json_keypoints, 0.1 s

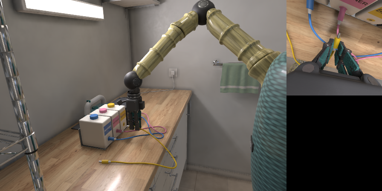R 693 -159 86, 1 1 -100, 10 -99 -1, 14. Base. Camera 276 606 502, 41 -87 -29, -91 -42 -5
{"arm": {"points": [690.8, -159.7, 206.2, 690.8, -141.9, 86.3, 694.2, -175.8, 86.1]}, "base": [0.0, 0.0, 0.000]}

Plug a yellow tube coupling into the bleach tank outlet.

{"arm": {"points": [709.5, -208.2, 197.9, 710.3, -198.0, 77.9, 712.1, -218.2, 77.9]}}
